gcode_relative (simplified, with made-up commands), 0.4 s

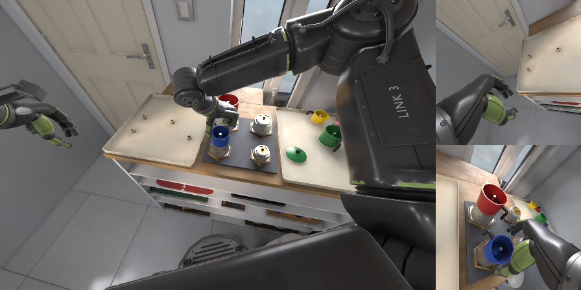R 458 -100 143, 0 -1 -100, 46 -89 1, 84, tips 15 -3 124, 24 96 125, 7 96 125, -10 41 65, -22 40 58. L 446 335 204, 1 -1 -100, -99 -17 -1, 31, tips 16 -24 124, 23 -69 125, 6 -70 125, -10 -40 66, -21 -39 59. Base. Camera 98 -13 501, 62 -13 -77, -20 -98 0

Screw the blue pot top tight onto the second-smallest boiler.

T1 G91 G1 X1.9 Y-0.8 Z0.1 A0.0 B0.5 C42.2 S84.7
T2 G91 G1 X0.1 Y-0.3 Z0.1 A0.0 B0.0 C0.0 S30.4
